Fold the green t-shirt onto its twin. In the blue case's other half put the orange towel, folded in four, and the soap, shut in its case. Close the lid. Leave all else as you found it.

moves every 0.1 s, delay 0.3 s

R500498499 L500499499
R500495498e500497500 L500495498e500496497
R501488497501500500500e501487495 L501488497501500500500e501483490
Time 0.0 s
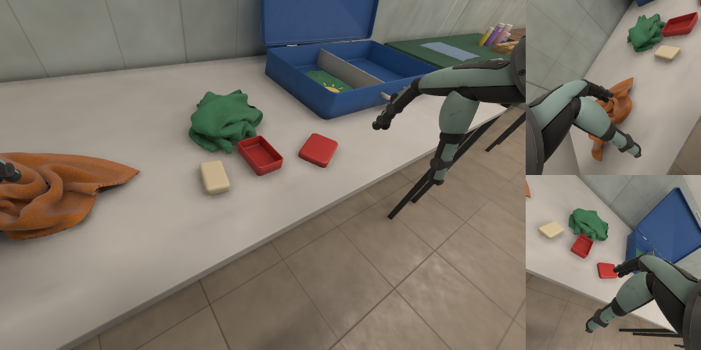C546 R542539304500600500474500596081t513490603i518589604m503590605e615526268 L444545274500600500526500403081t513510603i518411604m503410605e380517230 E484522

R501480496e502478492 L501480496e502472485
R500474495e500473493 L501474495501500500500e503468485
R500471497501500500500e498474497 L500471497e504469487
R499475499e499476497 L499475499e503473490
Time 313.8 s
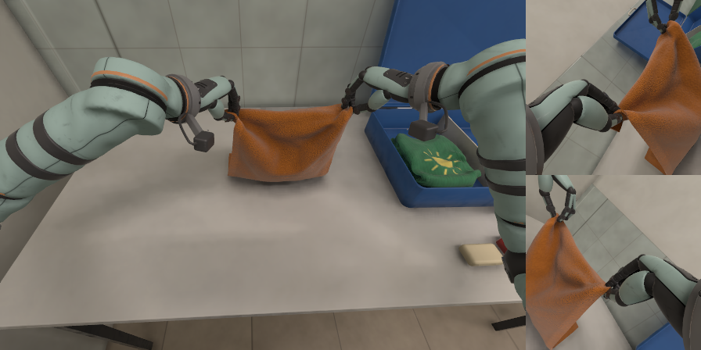C548 R536561343474590536448455573000t511536603i516550606m504541602e601584277 L481565342522590539456544422000t512463602i516452605m503452604e396565284 E497536

R500510479496499497500 L501510480496502502500
R500510480496498498500 L500510481496501503500t503483492i499514494
R500509481497498498500 L500509481496501502500
R500508483497499498500e504503492 L501507483497501502500
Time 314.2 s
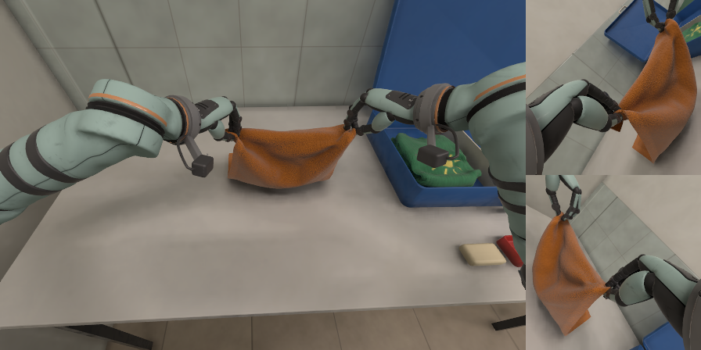C548 R537567332478593531445462574000t511536604i516550606m504541602e605585273 L481571332519593533453538420000t513462602i518453605m503452604e394566283 E497536

R500507485497499498500e503503494 L501506486498501502500
R500505487 L500505488498501501500
R500503491498499499500 L500503491498501501500t504482491
R500501495 L500501494
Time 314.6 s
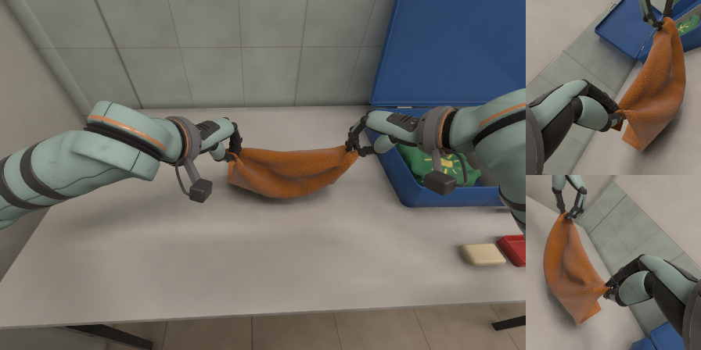C548 R537571326480594527443466575000t511536604i516549606m504541602e608586269 L481574325517594529451533420000t512462602i516453605m503452604e393566282 E497536

R500499497 L500500497499500500500
hold
hold
hold
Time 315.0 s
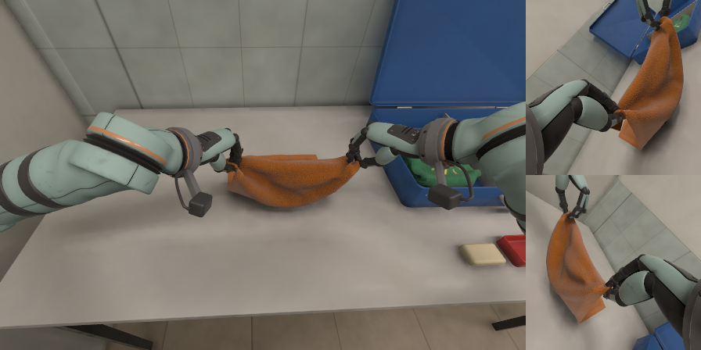C548 R537573322480595524441469575000t511536604i516549606m504541602e609585267 L482576322516595526449531419000t512462602i516453605m503452604e393566282 E497536

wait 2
R499505499500500499500 L499505498500501500500
R499511499499500499500 L498511498499502501500
R499515499499500499500 L496515499499502501500
R499516499499500498500 L496516499499503501500
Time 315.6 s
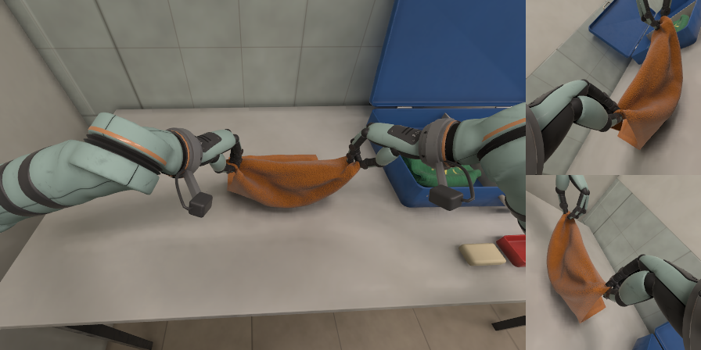C548 R537575322481595524441470575000t511536604i516549606m504541602e609586267 L481578322516595525449530420000t512462602i516453605m503452604e392567282 E497536

R498514499e494512496 L497515498
R498510499499500499500e494510497 L497512499499501500500
R499506502e495507500 L498508502500501501500
R499503508500501500500 L498505505
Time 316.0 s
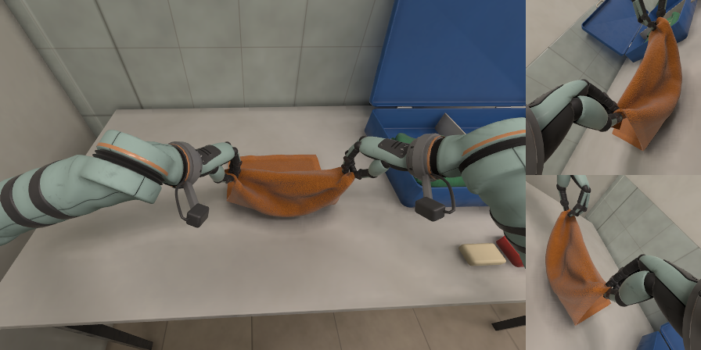C548 R537581322483596523441471575000t511536604i516549606m504541602e607591264 L480585322516596523446528421000t512462602i516453605m503452604e391571279 E497536

R499501515501501500500 L497502510
R498500519501501500500 L497501515502500500500
R498500523502502500500 L497501518
R498500525502502500500 L497501520502499501500
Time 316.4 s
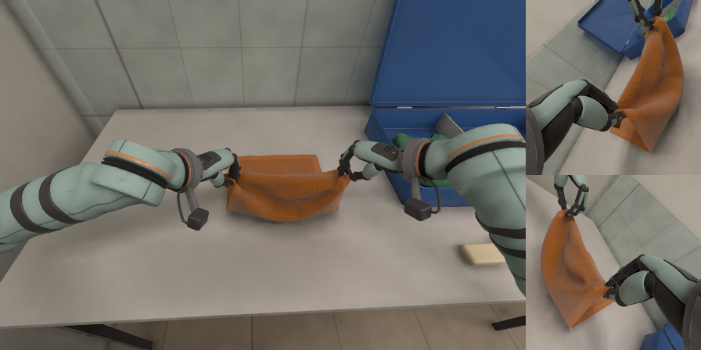C548 R536584328483596522441472576000t511536604i516549606m504541602e605593265 L479588326515596523445528421000t512462602i516453605m503452604e390573278 E497536

R498500524502502500500e485505512 L497501519503499501500
R498500523 L498502518
R498501521502501500500 L498503517502500500500
R499503519502502500500 L498503515503500501500
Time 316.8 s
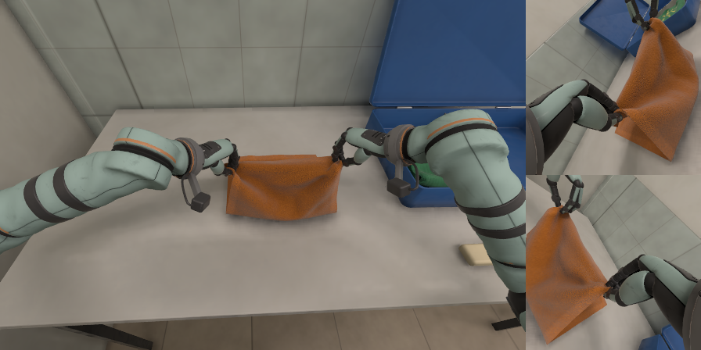C548 R535585337483595525443470577000t511536604i516549606m504541602e600594270 L478589334514595526445529422000t512462602i516453605m503452604e392574279 E497536

R499504517502502500500 L498504514503500501500
R499506517503501499500 L498505515503499500500
R498507518503501499500 L498506515503499501500
R498507518 L498506514503500501500
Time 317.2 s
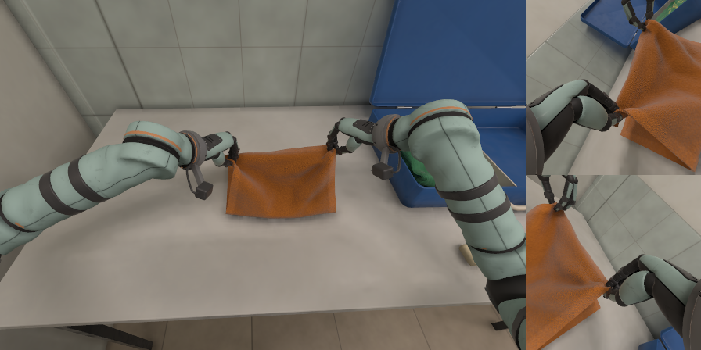C548 R535586347484595527445469577000t511536603i516549606m504541602e595595274 L477592341513595529445531423000t512462602i516453605m503452604e394575279 E497536

R499507517502502499500 L498506514
R499508516e487505504 L498507514502499501500
R499508515e487505504 L499507513503499501500
R499507514501501499500 L499507512503500500500
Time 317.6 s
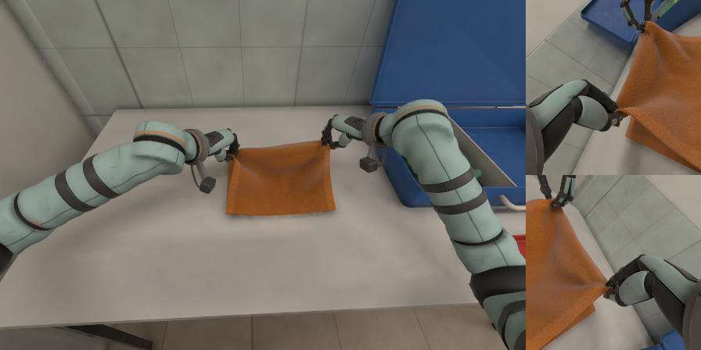C548 R534590355486594530446467577000t511536603i516549606m504541602e591596276 L477595349512594532445533424000t512461602i516453605m503452604e396577280 E497536

R499507513 L498507511503500501500
R499508512501501499500 L498506511
R499508512 L499506511502499501500
R499508512501501499500 L499507510503499501500
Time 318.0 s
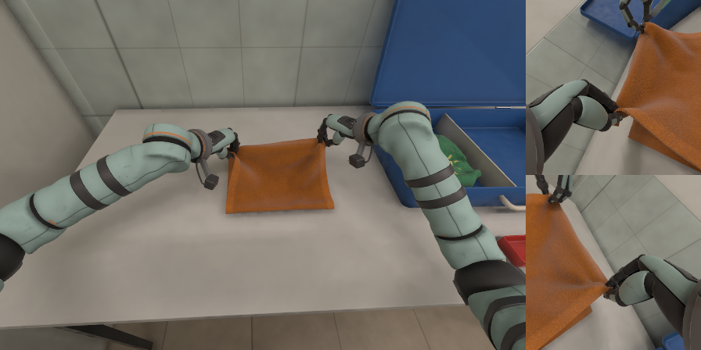C548 R534595363487594531446467578000t511536603i516549606m504541602e587597278 L476599355510593536445536425000t512461602i516453605m503452604e398579280 E497536

R499509512 L499507510503500501500
R499509512 L499507510503500501500
R499508511501501499500 L499507509
R499509509 L499507509502499501500
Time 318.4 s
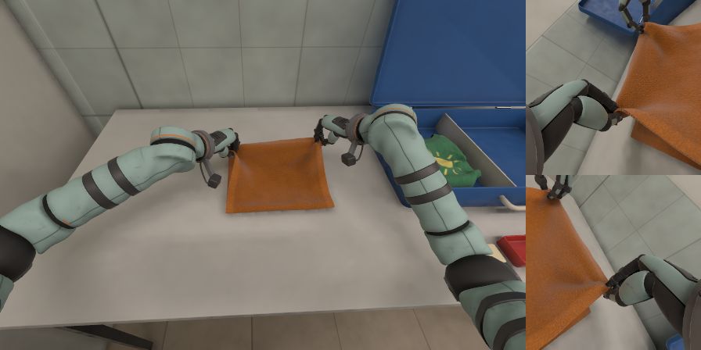C548 R533600369488594532447467578000t511536604i516549606m504541602e583598279 L476603360509592539444537426000t512461602i516453605m503452604e400581281 E497536

R499509508 L499507508502499501500
R499509508 L499507507502500501500
R500508507 L499507506
R500509505 L499507505
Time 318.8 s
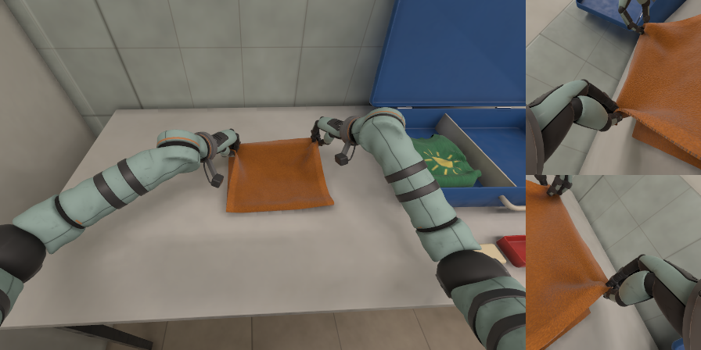C548 R533605373489594533447467578000t511536604i516549606m504541602e581598281 L475607365507591542444539426000t512461602i516453605m503452604e403582281 E497536

R500510504 L499508504
R500510504 L500508503
R500510503 L500508502
R500510502 L499508502
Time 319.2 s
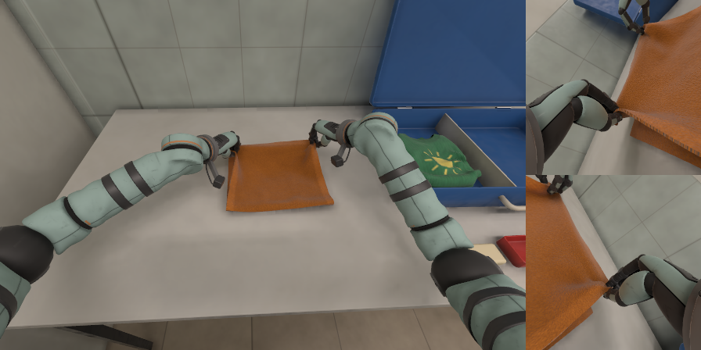C548 R533609377489594533447467578000t511536604i516549606m504541602e579598281 L475611368507590543444539427000t512461602i516453605m503452604e405584282 E497536

R500508501 L499506501
R500505501 L500504500
hold
hold
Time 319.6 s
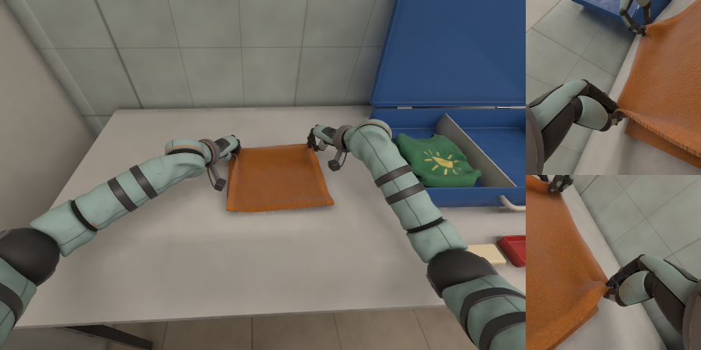C548 R533614378489594533447467578000t511536604i516549606m504541602e578599281 L475615369507590543444539427000t512461602i516453605m503452604e406585281 E497536

R499498499
hold
hold
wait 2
R501501498499500499500 L499501499499500500500
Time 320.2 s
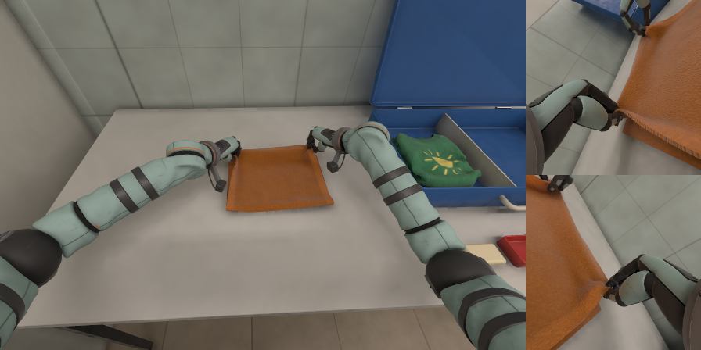C548 R533615379489594533447467578000t511536604i516549606m504541602e577599281 L475616369507590543444539427000t512461602i516453605m503452604e406585281 E497536

R501505497497500499500 L499505498498501500500
R501508496497501499500 L499508498497502500500
R501508496497500499500 L499508498496502501500
R501506496497500499500 L499506498497501500500
R501504497498500499500 L499504498498501500500
R500502498499500499500
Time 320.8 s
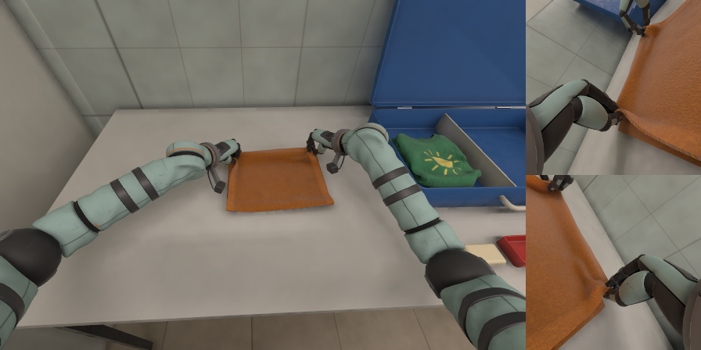C548 R533619378490595529447470580000t511536604i516549606m504541602e577599281 L475619369507592539443536427000t512461602i516453605m503452604e406585282 E497536

hold
hold
Lt503484492
Rt503514494i501486495m500502501 Lt502490496i501509496m501504499
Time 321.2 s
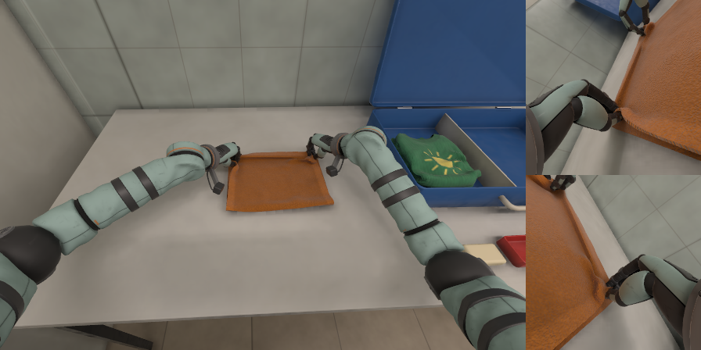C548 R533621377491596527447473580000t511536604i516549606m504541602e577599281 L474621369508593537441534426000t512461602i516453605m503452604e406584282 E497536

Rt502500499i501496498m499508502 L499499498t501503500i502500499m500499500
Rt501491500i501503499m499510502 Lt501512502i502494500m500495501
Rt501489501i500505499m499510502 Lt500514502i501493500
Rt501489501m500509502 L500498499t500514502m500496501
Rt501494501 Lt500506501i500497501m500498500
Rt500499500m500502501
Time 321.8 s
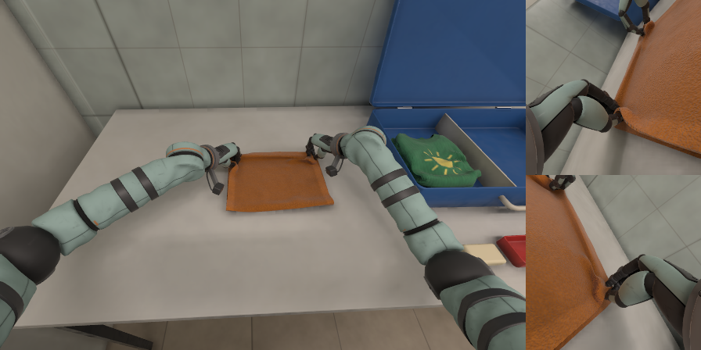C548 R533621377492596527447473580005t512531603i517551605m504548604e577599281 L474621369507593537441534426005t513467603i518450605m503449605e406584282 E497536

Lt500499500i500501500
R501497498i500499500 L499498498i500501500
hold
R501498498 L498498498
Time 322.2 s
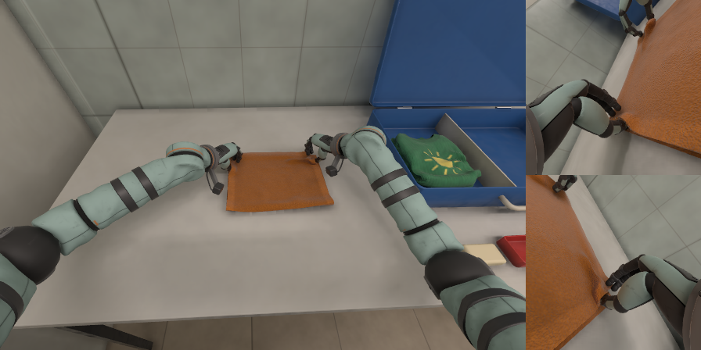C548 R533621377492596527447473580017t513524604i518554605m503554606e577599281 L474621369507593537442534426017t513476604i518446605m503446605e406584282 E497536

R502498498t500497500i500503500m500503500 L497498497t500503500i500497500m500497500
R502497497t500496500i500504500m500504500 L495498496i500496500
R502496496 L493497496t500503500m500497500
R503495496 L491496494
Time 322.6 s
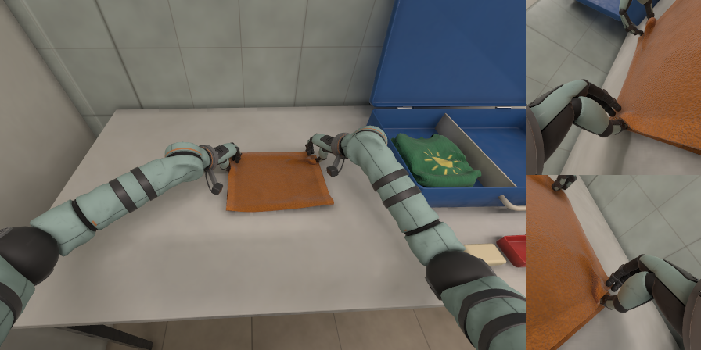C548 R534621376492596527447473580017t512524604i518554605m503554606e578599280 L473621368507593537442534426017t513476604i518446605m503445605e405584282 E497536

R504494496 L491495493
R504493496 L492494493
R503492497499499500500t500497500i500503500m500502499 L494493493t500502500i500498500m500498500
R503489499498496499500t500495500i500505500m500505499 L497488493498502500500t500505500i500495500m500495500
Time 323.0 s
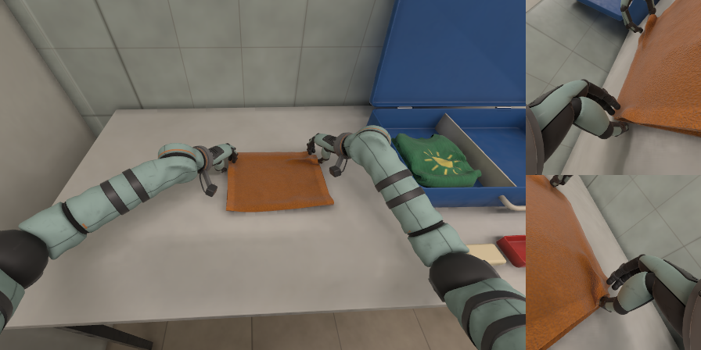C548 R536619375492596527447473580024t512521604i518558605m503558606e579599280 L470620366507593537442534426023t513479604i518443605m503443605e401584280 E497536

R503484500498493498500m500504500 L501481493496503500500t500505500
R503479502497489496500 L502474493494504499500
R503477502496486495500 L503471493492505499500
R503480501496487496500 L502474495493505499500
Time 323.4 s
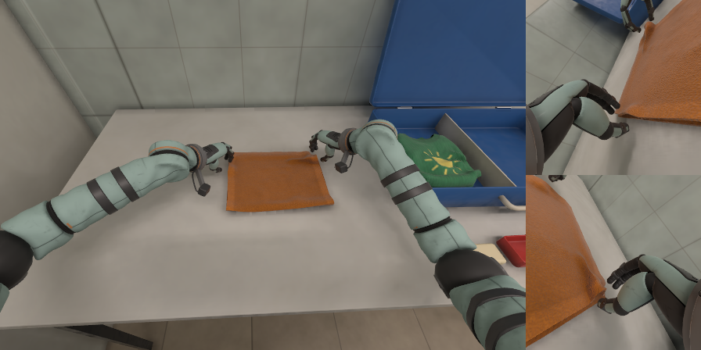C548 R537615375492597524442476577031t512518604i518561605m503562605e581596282 L468615364508594534440532427030t512482604i518439605m503439605e398580280 E497536

R501485501497491497500 L502481496495504500500
R500491500498495498500 L501489497497502500500
R500496499
hold
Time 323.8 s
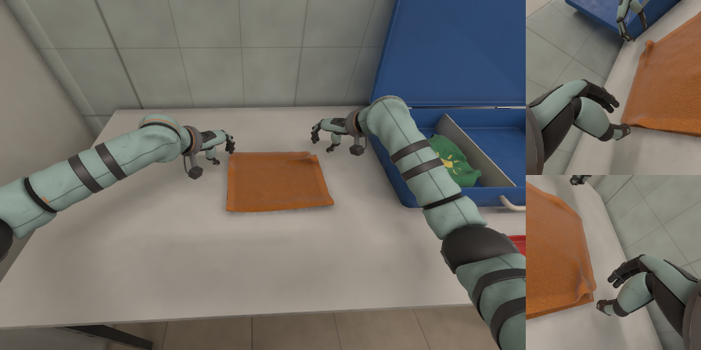C548 R538607376494598517427484566033t512516604i518562605m503562605e581587288 L470605361511597523435525428033t512484604i518438605m503438605e396571283 E497536

hold
R496497492500498499500t501497500i500503500m500503500 L500499501500504501500t500503500i500497500m500497500
R491496485500497499500 L500499503500508503500
R487495481500496499500m500503500 L500498504501511504500t500503500
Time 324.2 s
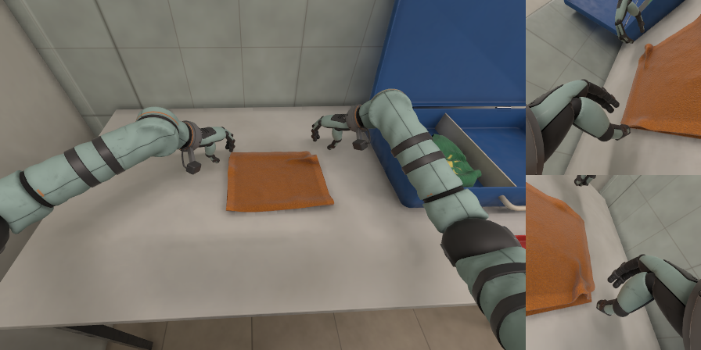C548 R538606376494598516426485566033t512516604i518562605m503562605e581586289 L470604361511597523435525428033t512484604i518438605m503438605e396570283 E497536

R485495479499494499500t500498500 L501498505501512504500
R483496477499493499500 L501499506500513504500
R481495476499493498500e497506498 L500500507500514505500
R478495475498493498500 L500500507500515505500
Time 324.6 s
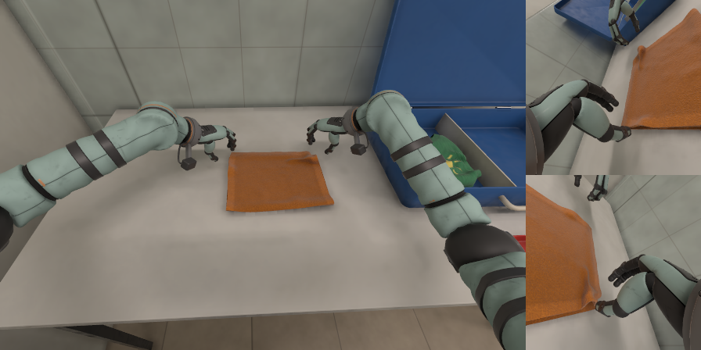C548 R533605369495599516421487560039t513514604i518565605m503565605e583588287 L470604363510597522423521440039t512486604i518435605m503435605e399568285 E497536

R477496475498492498500 L500500506500514505500
R476496475499492498500 L501500506500513505500
R475496476499492498500 L501500506500513504500
R475496479498492498500 L501500505501511504500
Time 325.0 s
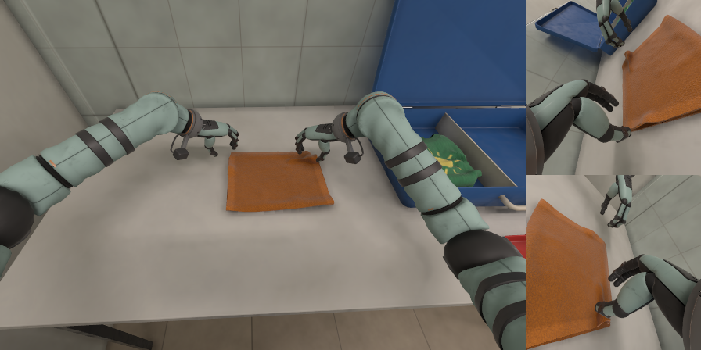C548 R522604356497599514414491550040t513513604i518565605m503566605e583590285 L470605367507598519409514460039t512487604i518435605m503435605e405567289 E497536

R474497482498493499500 L501500505501509503500
R474497485499493499500 L501501504500506502500
R474497488499493498500 L501501503500504502500
R473500490499493498500 L501502503
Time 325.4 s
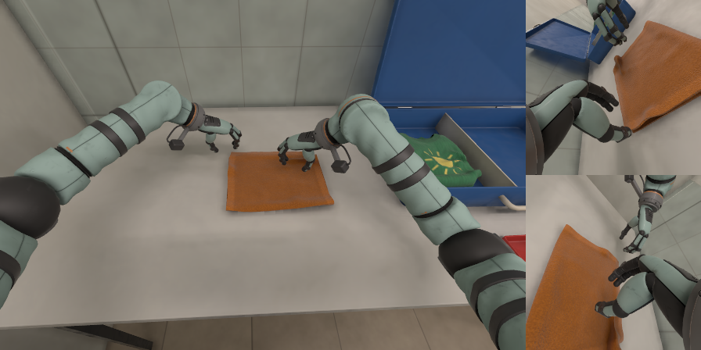C548 R512603348499599511409494541040t513513604i518565605m503566605e580590287 L470606370505598519404510474039t512487604i518435605m503435605e413567292 E497536

R470503492499493498500 L501503502
R467507494499493498500e471502507 L501504502499500500500
R464509494499493498500 L501506502
R463511494499494498500 L502507501498500500500
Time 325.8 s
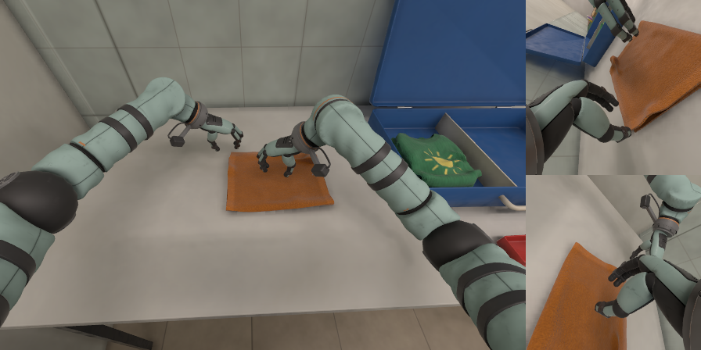C548 R500604344501600510405498531040t513513604i518565605m503566605e572589290 L471608372504598518403508478039t512487604i518435605m503435605e418566293 E497536

R465512494499494498500 L502507501
R468512495500494498500 L502506500499500500500
R473511495500495499500 L501505500499500500500
R480507496500497499500 L501504499499499500500
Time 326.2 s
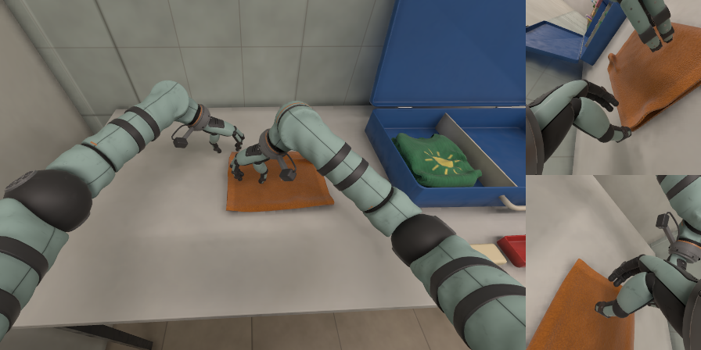C548 R484609342503600508402502522040t513513604i518565605m503566605e559589292 L471612373504599515403508478039t512487604i518435605m503435605e424567295 E497536

R488504497500498499500 L501502498499499500500
R494501498
hold
hold
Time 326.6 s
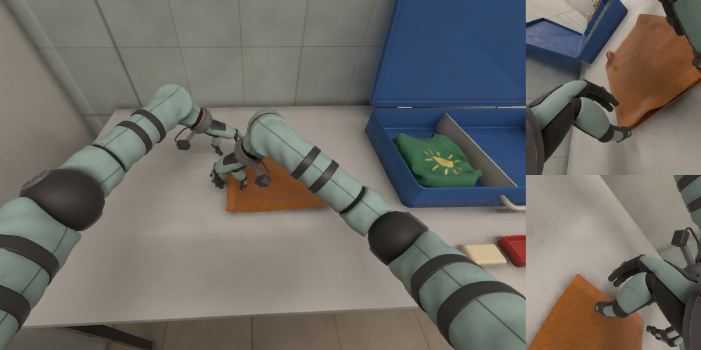C548 R475614341505600508401504516040t513513604i518565605m503566605e551588293 L472614374505599513403508477039t512487604i518435605m503435605e427567295 E497536

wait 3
R501498500
L501497497
R501498499
L500498497
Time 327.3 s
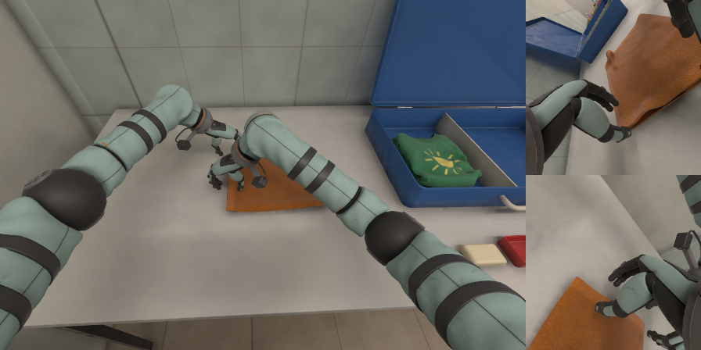C548 R474614341505600508401504516040t513513604i518565605m503566605e551589293 L472614374505599513403508477039t512487604i518435605m503435605e427567295 E497536

hold
R501500499 L500499497
R501506498 L501506497
R500513498 L502513497
R500515498 L502515497
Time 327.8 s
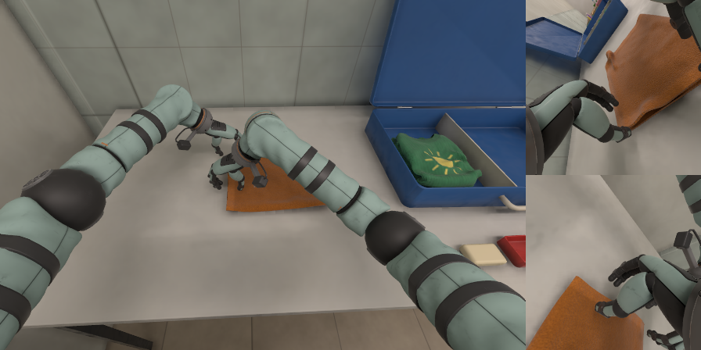C548 R475614341505600508401504516040t513513604i518565605m503566605e551589293 L472614374505599513403508477039t512487604i518435605m503435605e427567295 E497536

R501515498 L502514497
R501511498 L501510498
R500506498 L501506497
R500503498 L500503497
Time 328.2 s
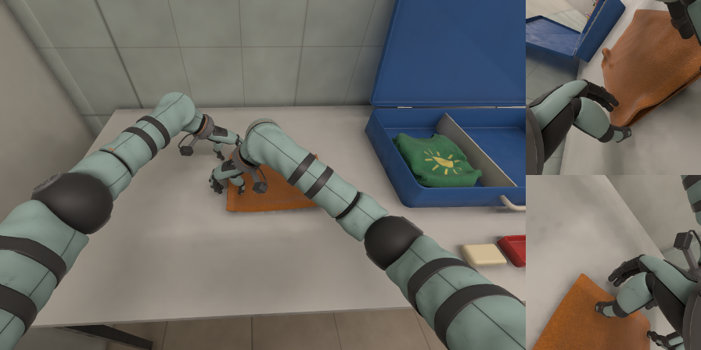C548 R475620341505600508401504516040t513513604i518565605m503566605e551592291 L472620374505599513403508477039t512487604i518435605m503435605e430569295 E497536

R500502499 L500502497
Li500499500m500499500
hold
hold
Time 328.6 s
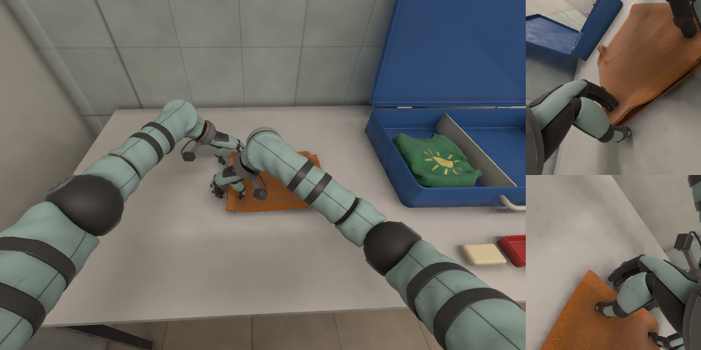C548 R475623341505600508401504516040t512513604i518565605m503566605e551593291 L473623374505599514403508477039t512487604i518435605m503435605e433569295 E497536

Rt501502500i500499500m500499500 Lt501498500i500501500m501500500
Rt501507500i500496500m500497500 Lt501492499i500505500m500502500
Rt501503500i500498500 Lt501484497i500509498m500505499
Rt501506500i500497500 Lt502480496i500513498m500507499
Rt501512498i500493499m500496499 Lt501486497
Rt500502500i500499500m500499500 Lt499510502i500497501m500498501
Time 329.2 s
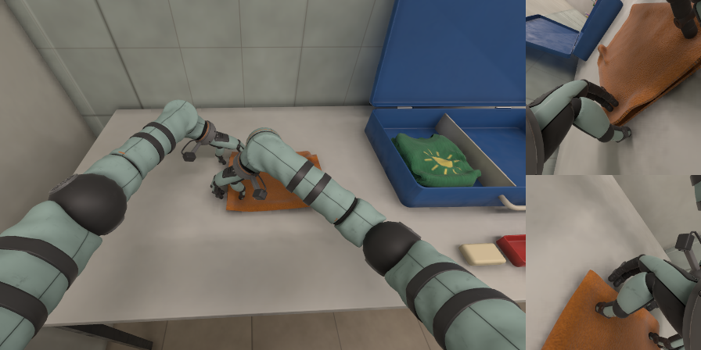C548 R474623341505600508401504516037t512514604i518563605m503564605e550593291 L473623374505599514403508477035t513483604i518436605m504436605e434569296 E497536

Rt501507499i500496499m500497499 Lt499509503i500496501m500498501
Rt501512498i500492499m500494499 Lt499504502i500499501m500500501
Rt502518495i500488497m500492498 Lt501491498i500505500m500503500
Ri500489497m500493498 Lt502483495i500509498m500505499
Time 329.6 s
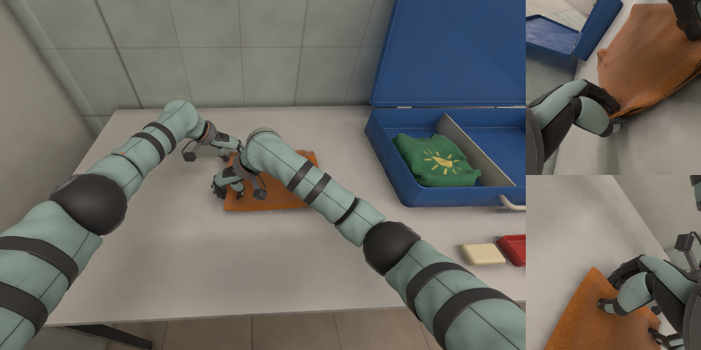C548 R474623341505600508401504516028t512520604i518559605m503561605e550593291 L473623374505599514403508477019t513474603i518443604m504441604e433569295 E497536

Rt502513496i500492498m500493499 Lt502482494i500512497m500507498
Rt501508498i500494499 Lm500505499
R500499499 Lm500504500
Rt501509497i499492498m501496499 Lt500492497i499509498m500503500
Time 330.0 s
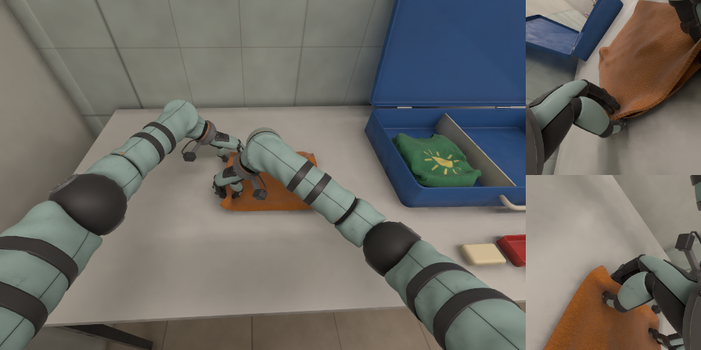C548 R474624341505600508401504516007t514533601i518550603m503554603e550593291 L473623374505599514403508477011t514468602i518445604m504444604e434569295 E497536

Rt501510496i499491497m501495499 Lm500504500
Rt501511496 Lt500491497i499510497
Ri500491497 Lt501490496i500510497m500504499
Ri500490497m500496499 L498501497500500501500i500510497m500504499
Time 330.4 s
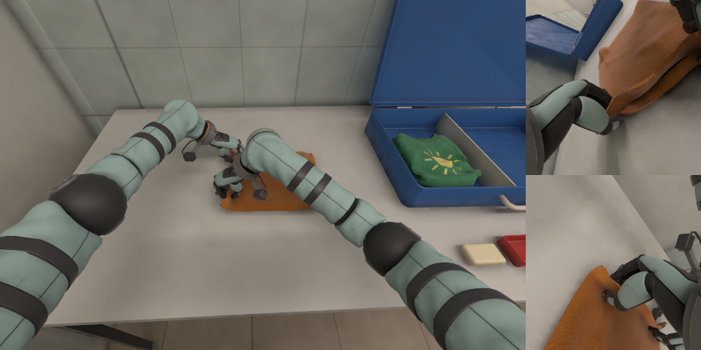C548 R475624341505600508401504516004t514533602i518550604m504551603e550593291 L473623374505599514403508477005t514465601i517447604m503447604e434569295 E497536

Rt501512496m500495499 Lt501489496i500511497
hold
Rt501513495i499489496m500495498 Lm501504499
Rm500495498 Lt500488495i500512496
Ri499488496 Lm501505498
Rt501514495
Rm500495498 Lt500488495
R501499499m500494498
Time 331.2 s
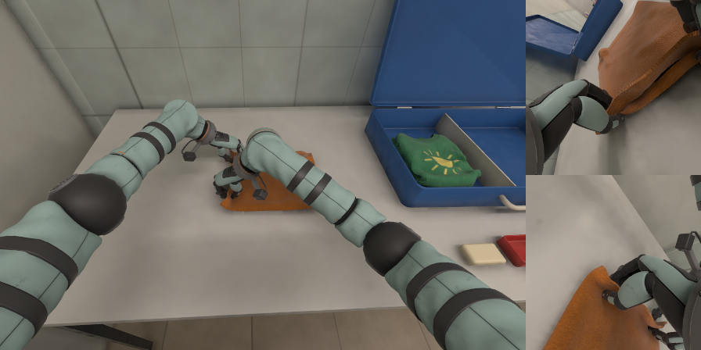C548 R474623341505600508401504516003t514533603i518549605m504548604e550593291 L473623374505599514403508478003t515464602i518448605m504449604e434569295 E497536

R501498499t501515494i499487495 L499499496
R501495500501500501500 L499496496
R501492499 L499494497
R501490498501500501500m500494498 L500491497501500501500
R501489499501500501500 L500488496502500500500
R502488499501500501500 L501486496
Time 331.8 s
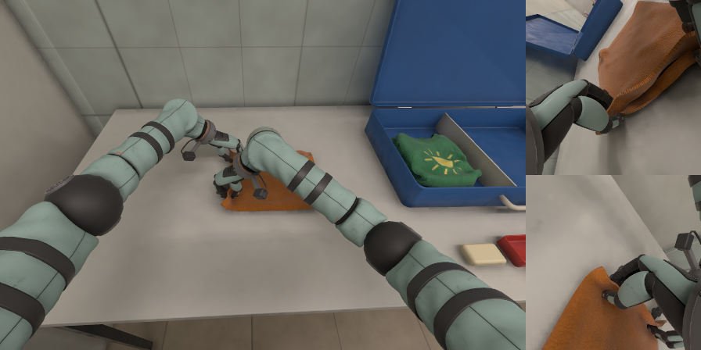C548 R475622341504600509401503516003t514533603i518549605m504548605e552593290 L473622374505599513403508477003t515464602i518449605m504449604e432569295 E497536

R503486499502500502500t501516494m500494497 L502485497501500500500m500505499
R505483499502500503500 L504483498502500499500e496492501
R506480499502499503500 L505479498503500499500
R506479499503499503500t501516493i499486494e504498501 L505478498503500499500t500487495i499511496
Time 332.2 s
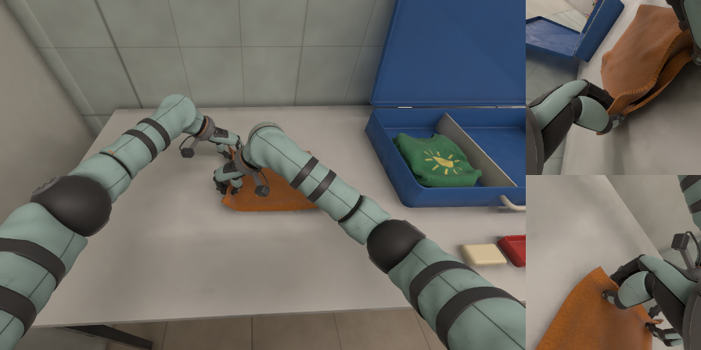C548 R475618341503599510401501516003t514533603i518549605m504547605e553592291 L473618374504599515403508478002t515464602i518449605m504449604e427569294 E497536

R506480499503500503500m500493497 L505480499502500498500m500505498
R505483500502500502500 L505483499502500498500
R504487500501500502500 L504487498i499512496
R502492499 L502492498501500499500t500487494
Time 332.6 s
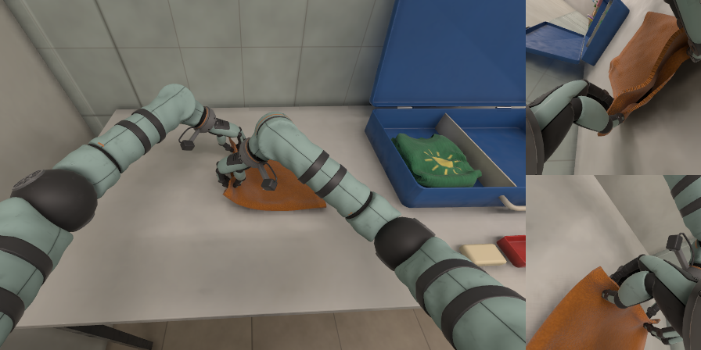C548 R478610341498599514401496515002t514533603i518549605m503547605e556591292 L475610374506598519403510478002t515464602i518450605m504449605e423566295 E497536

R501496499 L501495498m500506498
Lt500486494
Li499512495
hold
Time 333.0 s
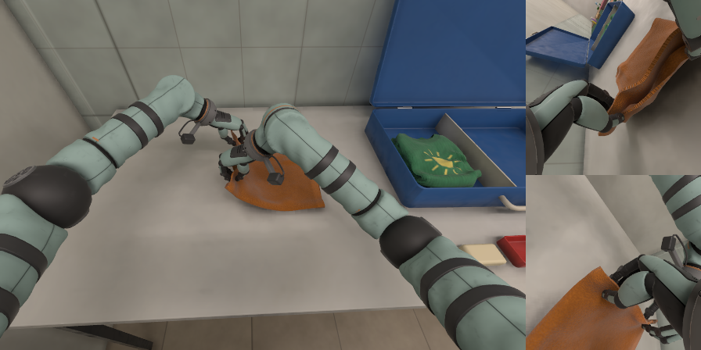C548 R479605341496599516401493515002t514533603i518549605m503547605e557590292 L476606374507597521403512478002t515464603i518450605m504449605e422565295 E497536

Li499513495
hold
L500499499
Lm500506497
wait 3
